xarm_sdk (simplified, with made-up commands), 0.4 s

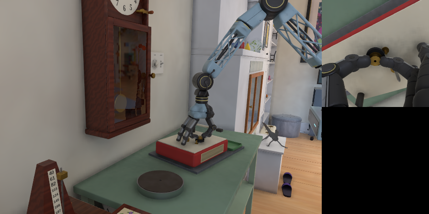R 649 201 849, -1 0 -100, 72 69 -1, 17, tips 0 -21 157, 30 98 175, 0 19 159, -30 98 175. Camera 333 1314 1220, 42 -89 -19, -90 -43 2
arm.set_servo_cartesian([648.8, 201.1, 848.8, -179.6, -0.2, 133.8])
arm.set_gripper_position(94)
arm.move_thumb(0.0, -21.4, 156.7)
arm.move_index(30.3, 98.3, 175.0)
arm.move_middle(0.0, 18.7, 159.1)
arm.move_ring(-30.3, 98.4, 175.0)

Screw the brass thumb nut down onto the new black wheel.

arm.set_servo_cartesian([648.7, 201.4, 847.8, -179.7, -0.2, 130.8])
arm.set_gripper_position(103)
arm.move_thumb(0.0, -22.4, 156.7)
arm.move_index(30.3, 99.3, 175.0)
arm.move_middle(0.0, 18.5, 158.7)
arm.move_ring(-30.3, 99.4, 174.9)
